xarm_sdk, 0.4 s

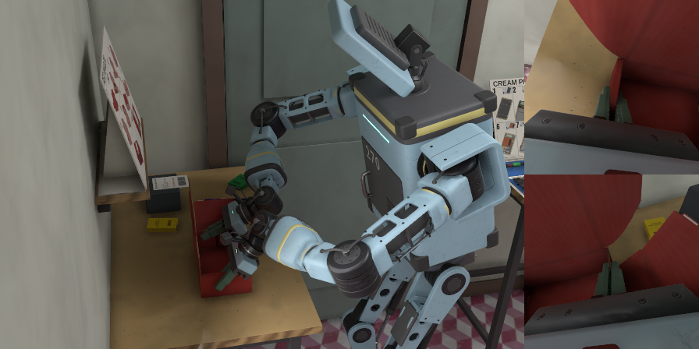R 560 -131 52, 88 -9 -47, -10 -100 1, 2. L 556 78 41, 62 -3 -78, -7 -100 -1, 8. Base. Camera 753 1320 1089, -21 -84 -50, -97 24 0
right.set_servo_cartesian([559.7, -131.4, 52.3, 179.1, -61.9, -4.7])
right.set_gripper_position(18)
left.set_servo_cartesian([556.0, 77.9, 40.6, -179.0, -38.3, -4.5])
left.set_gripper_position(65)
base.move(0.0, 0.0, 0.0)

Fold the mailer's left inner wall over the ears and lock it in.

right.set_servo_cartesian([559.0, -130.1, 47.1, 178.7, -62.9, -3.8])
right.set_gripper_position(25)
left.set_servo_cartesian([555.7, 77.6, 15.7, -176.4, -37.5, -6.0])
left.set_gripper_position(48)
base.move(0.0, -0.1, 0.0)
